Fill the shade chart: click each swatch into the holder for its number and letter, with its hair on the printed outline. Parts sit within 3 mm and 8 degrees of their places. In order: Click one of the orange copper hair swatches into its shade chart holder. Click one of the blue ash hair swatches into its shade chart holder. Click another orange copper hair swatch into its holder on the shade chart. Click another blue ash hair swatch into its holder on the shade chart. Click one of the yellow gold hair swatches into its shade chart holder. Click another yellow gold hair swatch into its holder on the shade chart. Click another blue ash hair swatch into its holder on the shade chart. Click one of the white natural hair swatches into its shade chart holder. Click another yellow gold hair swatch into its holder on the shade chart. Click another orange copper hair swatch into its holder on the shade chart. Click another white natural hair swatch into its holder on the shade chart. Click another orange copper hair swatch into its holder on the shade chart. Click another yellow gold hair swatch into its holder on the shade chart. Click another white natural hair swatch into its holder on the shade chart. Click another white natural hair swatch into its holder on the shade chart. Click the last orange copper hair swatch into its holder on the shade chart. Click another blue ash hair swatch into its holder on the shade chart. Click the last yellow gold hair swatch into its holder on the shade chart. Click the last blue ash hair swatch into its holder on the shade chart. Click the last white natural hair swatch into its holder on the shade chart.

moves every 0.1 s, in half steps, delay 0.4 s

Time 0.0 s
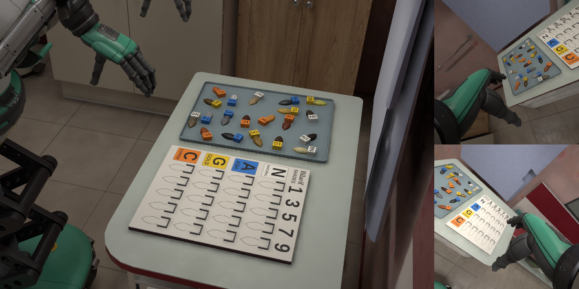C538 R457657496500600500599500485096t515488623i521606624m504606625r487607622l472604602e391643434 L469671608500600500401500514096t515512623i521394624m504394625r488393622l472396602e402673665

hold
Lm500502500
Li498500500m500519499r500511501l500502501
Li496500500m500544485r500542494l502524507
Li495500500m501554462r502563467l506554496
Lm502539457r503549448l507560468
Li498500500m502516471r502521458l504536455
Ll501509466
Lm500501494l500499487
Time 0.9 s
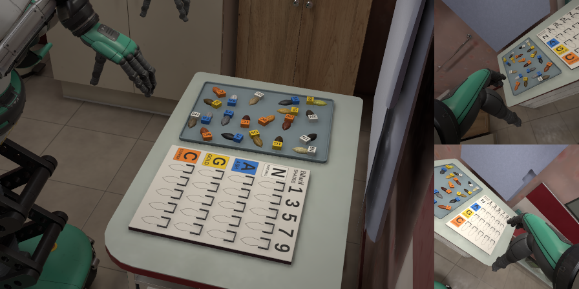C538 R457657496500600500599500485096t515488623i521606624m504606625r487607622l472604602e391643434 L469671608500600500401500515091t515512623i519394624m504418622r487412622l472404606e401673665

Li500501500m500500495r500499495l501499494
R497500495 Lt500494502i500506502r500499496
R495500488 Lt500489501i500511501
R486498469 Lt500489501i500515501
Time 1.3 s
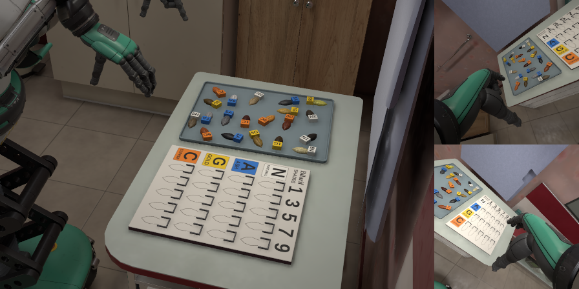C538 R457657496500600500599500485096t515488623i521606624m504606625r487607622l472604602e391643434 L469671608501600500401500515072t515512623i515395624m506457579r490461571l478462565e401673665

R475498441 L498498499t500489500i500511500
R461498415 Lt500489500i500510500
R452500394 Lt500489500i500511500
R447500384 Lt500489500i500511500
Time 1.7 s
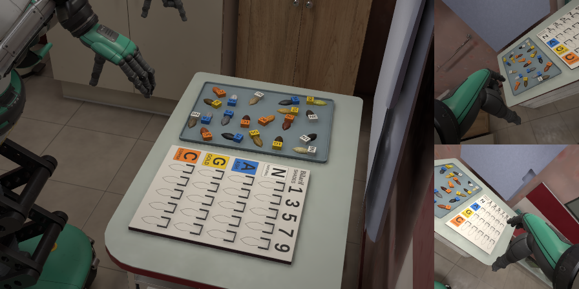C538 R457657495500600500599500485096t515488623i521606624m504606625r487607622l472604602e391644433 L469671608500600500401500515063t515506625i515401626m506456574r490460566l479461560e402673665

R447498382 Lt500490500i500511500
R450498387 Lt500490500
R452498394 Lt500491500i500506500
R460500410 Lt500498499i500506499
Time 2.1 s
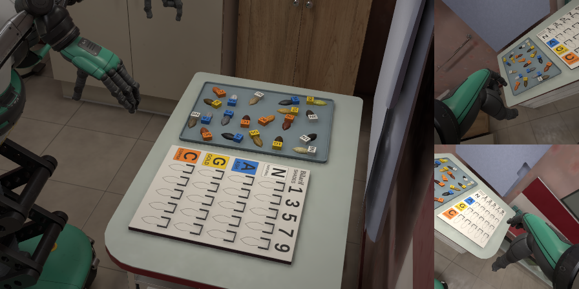C538 R448657476500600501599500485096t515488623i521606624m504606625r487607622l472604602e375654422 L469671608500600500401500515038t515490625i515419626m506456574r490460566l479461560e401673665

R469500430 Lt501485496i502520495m500500498r500499498l500500498
R479498455 Lt500497500i500501500m500500501r500499500l500501500
R490498477 Lt501489498i501509498m500500499r500500499l500500499
R496500491 Lt499504502i498491502m500500501r500500501l500500501
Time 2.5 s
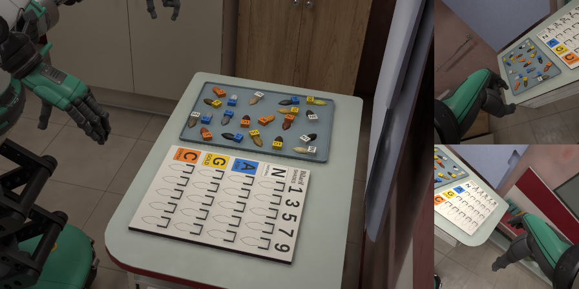C538 R439657455500600501599500486096t515488623i521606624m504606625r487607622l472604602e364662417 L469671608500600500401500515022t515480625i515428626m506457574r490460566l479461560e401673665

Li499493501
Lr500500501
hold
hold
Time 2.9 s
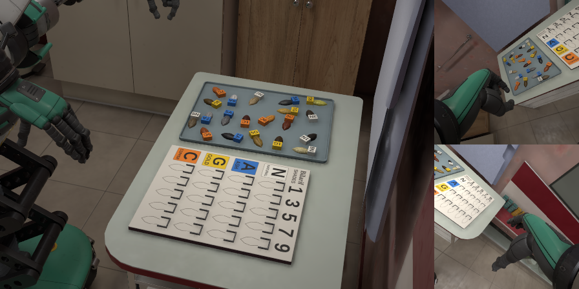C538 R434657444500600501599500486096t515488623i521606624m504606625r487607622l472604602e358667416 L469671608500600500401500515009t516471623i516438624m506457574r490459565l479461559e401673665

B502498499
B508492497
B515484494
B523476491
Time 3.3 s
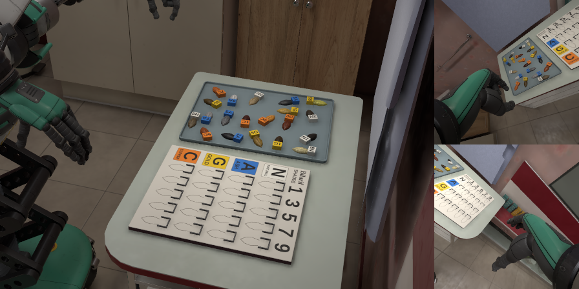C538 R434657444500600500599500485096t515488623i521606624m504606625r487607622l472604602e358667416 L469671608500600500401500515016t515475625i515431625m506457574r490460566l479461560e401673665

B529470488
B534465486
B537461485
B538460484
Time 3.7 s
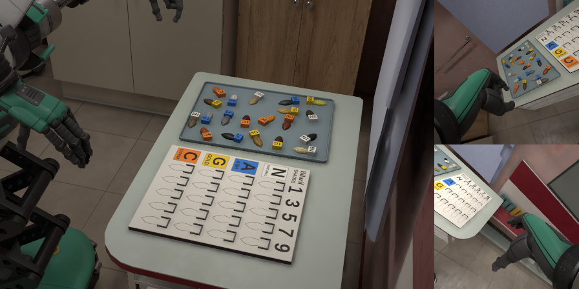C538 R436656439500600500599500484096t515488623i521606624m504606625r487607622l472604602e359667412 L472671603501600500401501516016t515475625i515431625m506457574r490460566l479461560e405673661

B538460484
B536462484
B533465486
B528470488
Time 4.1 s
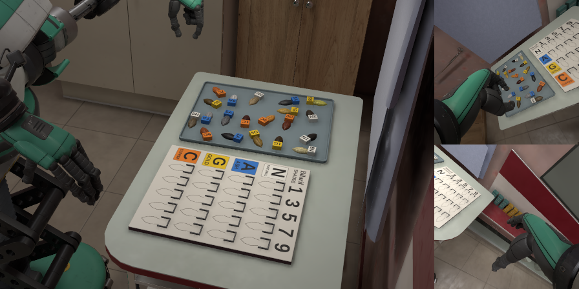C538 R444657417500600500598500480096t515488623i521606624m504606625r487607622l472604602e365667396 L487671580500600500402500520016t515475625i515431625m506457574r490460566l479461560e421673642

B523476491
B516484494
B508492497
hold
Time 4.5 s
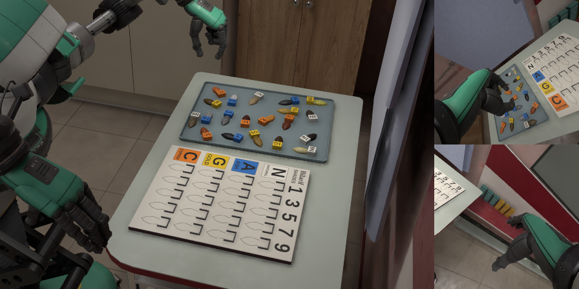C538 R450657394500600501597501476096t515488623i521606624m504606625r487607622l472604602e371667377 L501671555500600500403500524016t515475625i515431625m506457574r490460566l479461560e438673620

hold
hold
R501500498
hold
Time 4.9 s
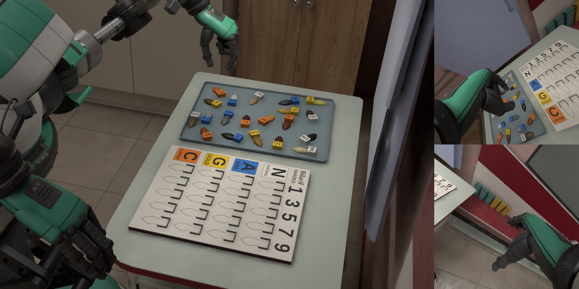C538 R453657386499600501597501474096t515488623i521606624m504606625r487607622l472604602e374667367 L506671545500600501403500526016t515475625i515431625m506457574r490460566l479461560e445673610

hold
hold
L505504505
L514514510
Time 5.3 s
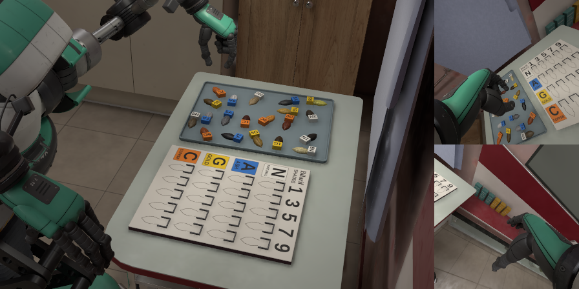C538 R452657387500600500597500474096t515488623i521606624m504606625r487607622l472604602e373667368 L505671546500600500403500526016t515475625i515431625m506457574r490460566l479461560e445673610

L535534524500502500500
L555556540501504498500
L577576554499506498500
L588588563499506498500
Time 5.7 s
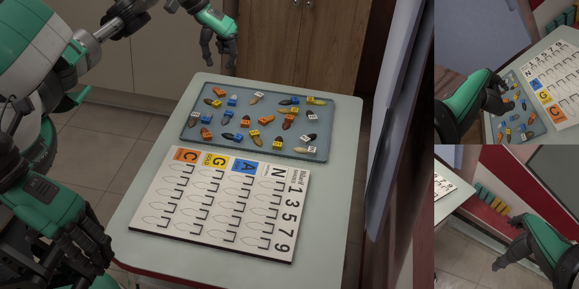C538 R452657387500600500597500474096t515488623i521606624m504606625r487607622l472604602e374667368 L506672547501600500403500526016t515475625i515431625m506457574r490460566l479461560e445673610

L594594567499506498500
L596596567499506496500
L596596567501506496500
L596596566501506496500
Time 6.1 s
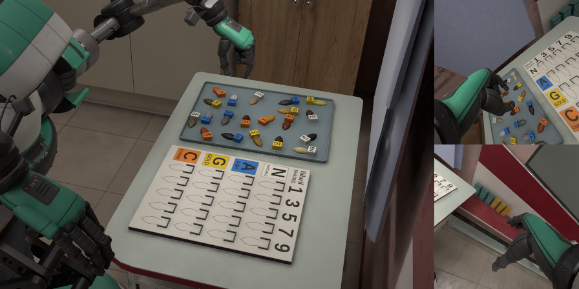C538 R452657387500600500597500474096t515488623i521606624m504606625r487607622l472604602e374667368 L519684555501600499404501529016t515475625i515431625m506457574r490460566l479461560e440675613

L591596562499506496500
L582594557499506496500
L566580547
L549562534501504498500e531516477
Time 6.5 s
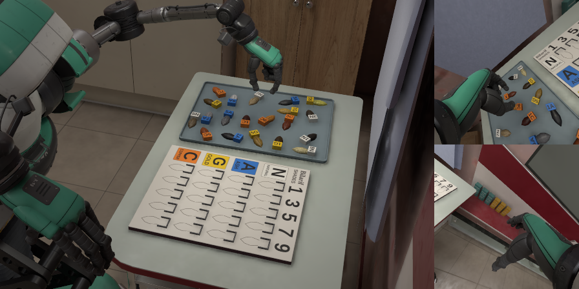C538 R452657387500600500597500474096t515488623i521606624m504606625r487607622l472604602e374667368 L539704569502600499406502534016t515475625i515431625m506457574r490460566l479461560e441678612

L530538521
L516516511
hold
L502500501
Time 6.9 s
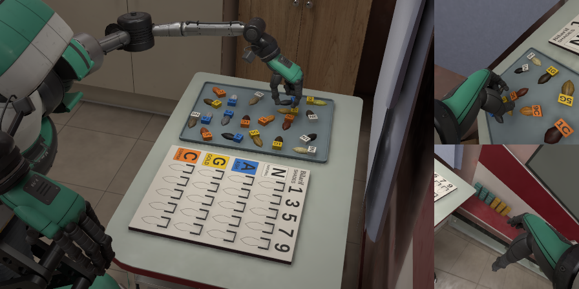C538 R452657387500600500597500474096t515488623i521606624m504606625r487607622l472604602e374667368 L555722580503600498407503537016t515475625i515431625m506457574r490460566l479461560e449684607

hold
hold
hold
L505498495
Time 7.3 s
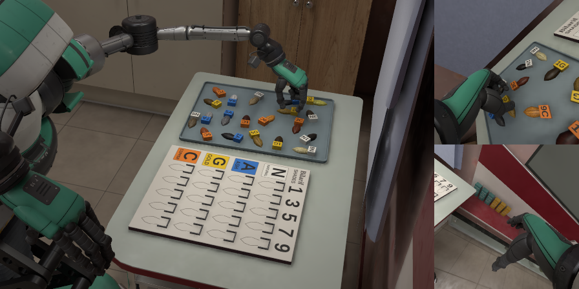C538 R452657387500600500597500474096t515488623i521606624m504606625r487607622l472604602e374667368 L558725582503600498408504538016t515475625i515431625m506457574r490460566l479461560e452685605

L513498491501498498500
L525498484
L534498482500498500500
L528498483500498500500
L517498490
hold
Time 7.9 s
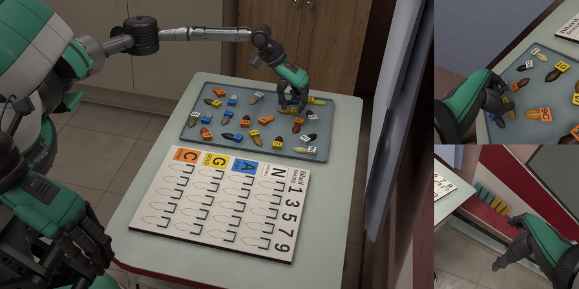C538 R452657387500600500597500474096t515488623i521606624m504606625r487607622l472604602e374667368 L560725581504600498407504538016t515475625i515431625m506457574r490460566l479461560e454686604

hold
L500500500
hold
hold
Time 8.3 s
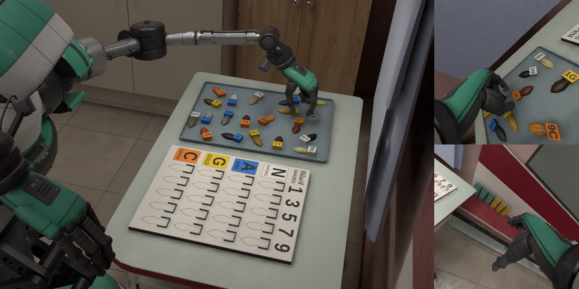C538 R452657387500600500597500474096t515488623i521606624m504606625r487607622l472604602e374667368 L566725578504600498407504536016t515475625i515431625m506457574r490460566l479461560e459687599

hold
L496510491
L492522483498498499500
L493526486
L496522493t500495499i500502500
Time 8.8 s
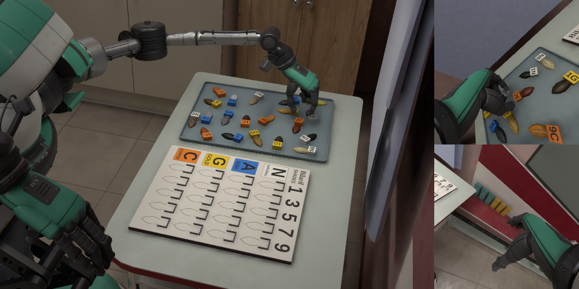C538 R452657387500600500597500474096t515488623i521606624m504606625r487607622l472604602e374667368 L566725578504600498407505536016t515475625i515431625m506457574r490460566l479461560e459687599

L499516498t500493499i500504500
L498510499t500494500
L500504500i500504500
Lt500497499i500504499
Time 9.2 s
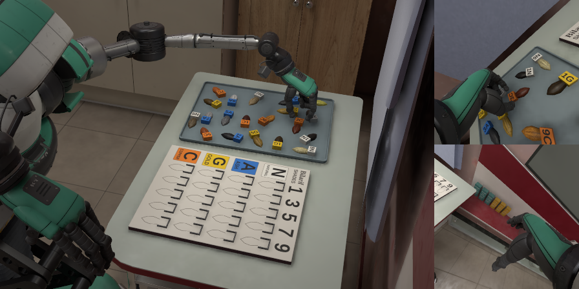C538 R452657387500600500597500474096t515488623i521606624m504606625r487607622l472604602e374667368 L565729576504600498407505535016t515475625i515431625m506457574r490460566l479461560e458688600

Lt502489496i502513496m500500497r500500497l500499498
L500498500t502480493i503520493l501500497
L500490500t502479493i503520493m500500497r500500497l501499497
L498476499t502479493i503521493m500500497r500500497l501499498
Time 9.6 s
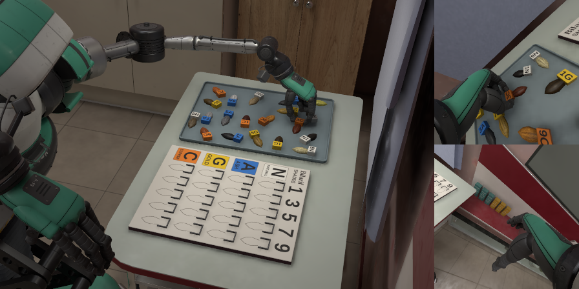C538 R452657387500600500597500474096t515488623i521606624m504606625r487607622l472604602e374667368 L565731575505600498407505535010t515470625i515434626m506457574r490460566l479461560e458689600

L493464494500504500500m500500497r500500497l500500498
L485458488499510502500m500500497r500500497l500500498
L463460469499520502500t502478492m500500497r500500497l500500498
L439470450501532502500
L417484432503544505500m500500497r500499497l500499498
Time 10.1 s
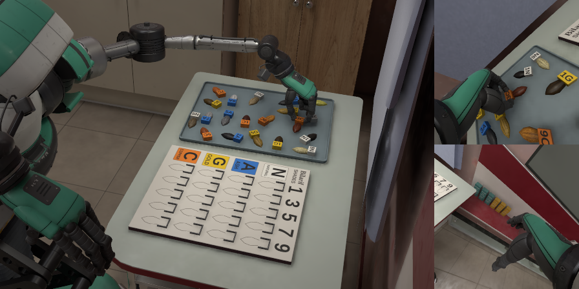C538 R452657387500600500597500474096t515488623i521606624m504606625r487607622l472604602e374667368 L565729575505600498407505535008t515469624i515436625m507456570r490460562l479460556e458688600

L404492420502552507500e466488526
L397498414502556507500e469488523
L393498413503556505500m500499498r500499499l500499499e477492517
L393500413505556505500e485496510
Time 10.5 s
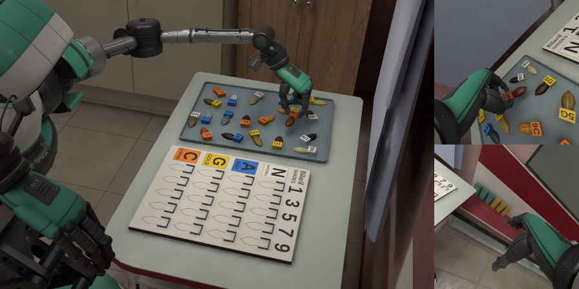C538 R452657387500600500597500474096t515488623i521606624m504606625r487607622l472604602e374667368 L557722569503600498412504548008t515469624i515436625m507456567r490460559l479460554e455686603

L393500413505558505500e492496506
L394500411505558505500r499499499l500500499
L394498411503558503500
L392498410503556503500
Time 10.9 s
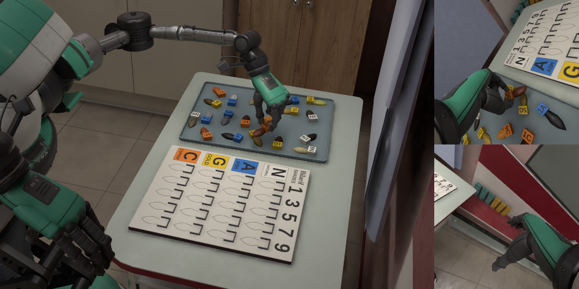C538 R452657387500600500597500474096t515488623i521606624m504606625r487607622l472604602e373667368 L536721552500600501437499578008t515469624i515436625m507456564r490459557l478459552e448684608

L391502412505556504500
L398508416506554502500
L407514423504550501500
L424516438501540502500
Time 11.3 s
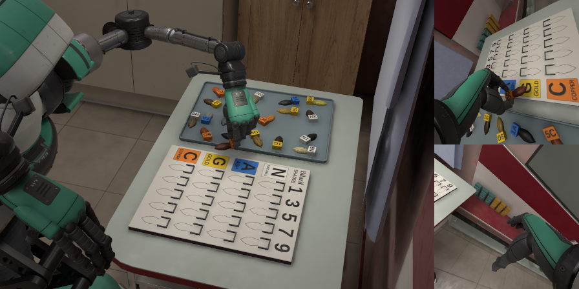C538 R452657387500600500597500474096t515488623i521606624m504606625r487607622l472604602e374667368 L514721534499600506473494596008t515469624i515436625m507455563r490457556l478458551e448684609

L444514454501528502500
L466510472502518501500
L483504487
hold
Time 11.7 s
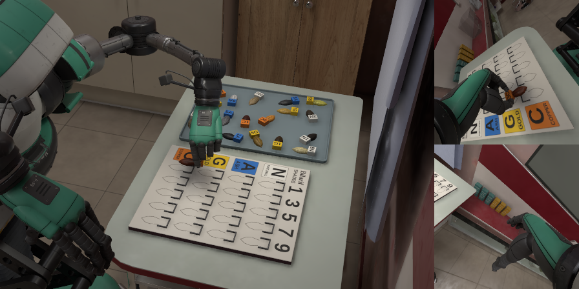C538 R452657387500600500597500474096t515488623i521606624m504606625r487607622l472604602e374667368 L493723517502599510511490599008t515469624i515436625m507455563r490457556l478458551e453687605

L498500499
hold
hold
hold
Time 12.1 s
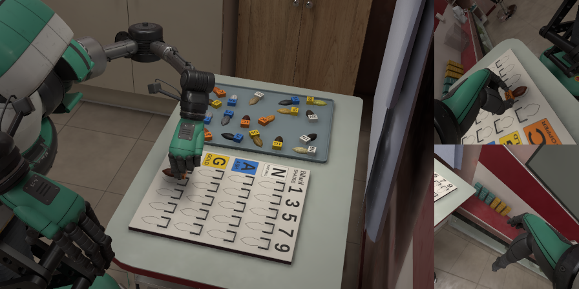C538 R452657387500600500597500474096t515488623i521606624m504606625r487607622l472604602e374667368 L485725511503599511526488596008t515469624i515436625m507455563r490457556l478458551e457689601

L501512504498498501500e492494508
L500524506498496501500
L501522504
L499512502
L499504498
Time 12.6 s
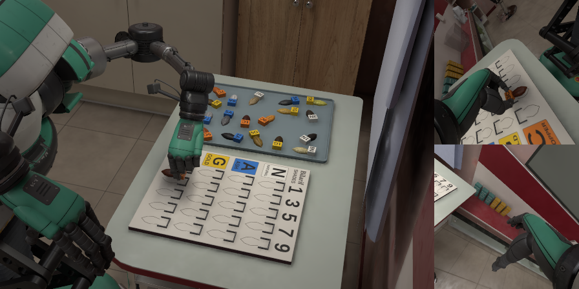C538 R452657387500600500597500474096t515488623i521606624m504606625r487607622l472604602e374667368 L484725510503599511526489596008t515469624i515436625m507455563r490457556l478458551e457689601

L498502493498500499500
L501502498491500502500
L503504503482500505500
L503506505478500506500
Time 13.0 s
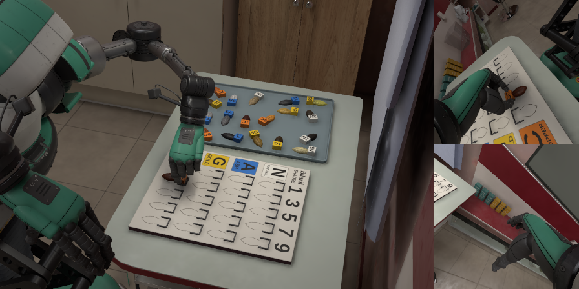C538 R452657387500600500597500474096t515488623i521606624m504606625r487607622l472604602e374667368 L485729511502599510524490597008t515469624i515436625m507455563r490457556l478458551e455689602

L502510507482500505500
L503516505
L501522502498500501500
L501524502
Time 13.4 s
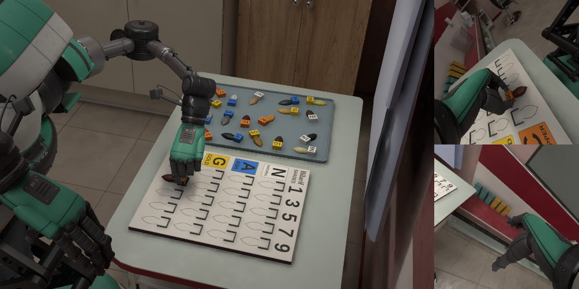C538 R452657387500600500597500474096t515488623i521606624m504606625r487607622l472604602e374667368 L485730511499600500524501597009t515469624i515436625m507455563r490457556l478458551e452689605

hold
L499512502
L499502502
L499496502
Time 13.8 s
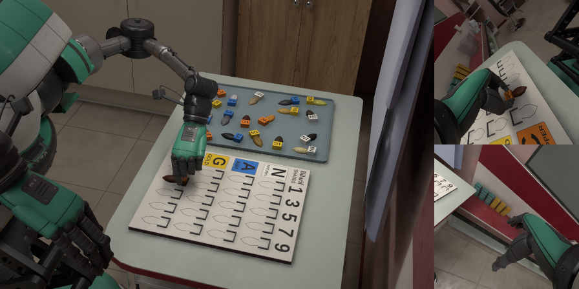C538 R452657387500600500597500474096t515488623i521606624m504606625r487607622l472604602e374667368 L485730511498600495524506597008t515469624i515436625m507455563r490457556l478458551e450689606

L499494502500500500500
hold
hold
hold
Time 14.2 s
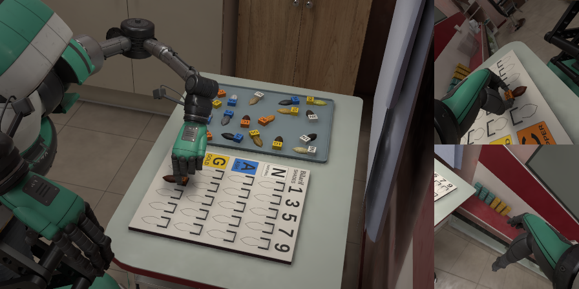C538 R452657387500600500597500474096t515488623i521606624m504606625r487607622l472604602e374667368 L485730511498600495524505597008t515468624i515435625m507455563r490457556l478458551e450689606

hold
L498498499t501490497i502511497
L498500499t499500500i500501500
Lt500501500i500499500
L500498500t500501500i500498500
L500490500t500501500i500498500
L499484502t500502500i500498500
L504476507
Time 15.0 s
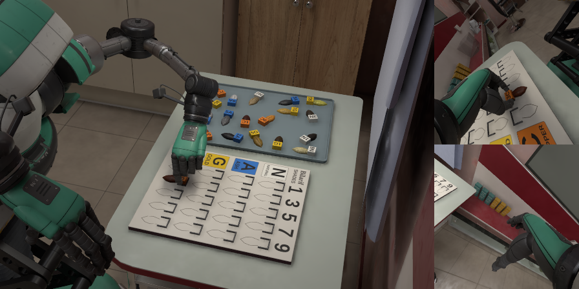C538 R452657387500600500597500474096t515488623i521606624m504606625r487607622l472604602e374667368 L485730511498600495524505597010t514470624i515434626m507455563r490457556l478458551e450689606

L513470514500502500500t500503500m500501504r500502502l500501501
L532472534500506500500t501503500m500501506r500502506l501502505
L551480557500510500500m500500506r500500505l501501504
L570490579500512500500m500500506r500500503l501502504
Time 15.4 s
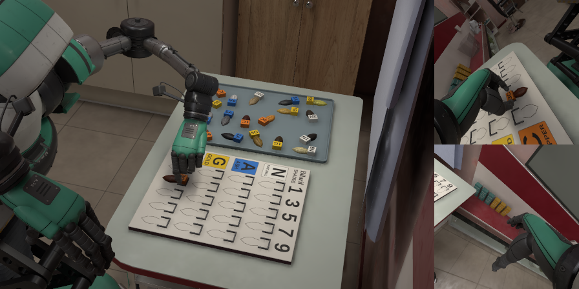C538 R452657387500600500597500474096t515488623i521606624m504606625r487607622l472604602e374667368 L485728512498600495524505597013t514472624i515432626m507455563r490457556l478458551e450688606

L579498590502514501500m499500505r500500502l501502503
L584502595502516499500m499501503r500500502l501501503e518500486
L586504596502516499500m500500502r500500502e526500480
L583508593501516498500r500500502
